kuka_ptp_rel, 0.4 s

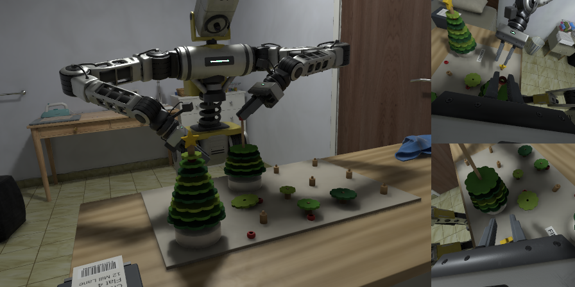R joints 72 73 -94 114 -67 38 -54, 404 -186 126, 19 68 -71, 97 -26 0, 29. L joints 89 36 -96 110 -69 34 -30, 400 -56 234, 0 -81 -59, -100 0 0, 18. Torso joints 423. Base. Camera 1219 -460 377, -91 34 -24, 37 93 -6

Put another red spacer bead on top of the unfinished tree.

L: PTP_REL {A1 -7.15, A2 -1.10, A3 -2.48, A4 -2.82, A5 -3.49, A6 -3.95, A7 -4.62}
L: GRIP(11.6)
